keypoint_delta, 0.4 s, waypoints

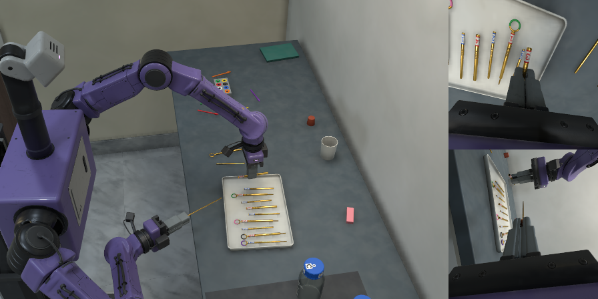R -123 1263 1043, 81 0 59, 1 -100 0, 2. L 85 1291 1254, 1 100 1, -20 0 98, 6. Camera 1364, 0 69 73, 100 0 0

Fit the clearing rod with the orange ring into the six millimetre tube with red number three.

R500500499499495501499504501 L464463434495500490504500506
